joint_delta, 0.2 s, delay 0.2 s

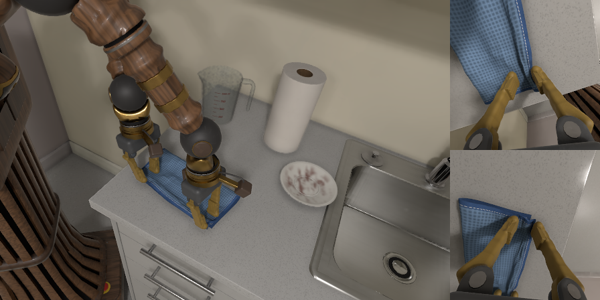R joints 123 -9 -9 90 11 -27 45, 536 -263 23, 11 -13 -99, -78 -63 0, 24. L joints 111 -12 53 87 -70 -45 37, 418 -119 23, 11 -13 -99, -78 -63 0, 24. Torso joints 445. Camera 421 -599 560, 26 68 -69, 96 -24 13

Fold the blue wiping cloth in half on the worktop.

R527498501515499487498512 L521516516522504492504513
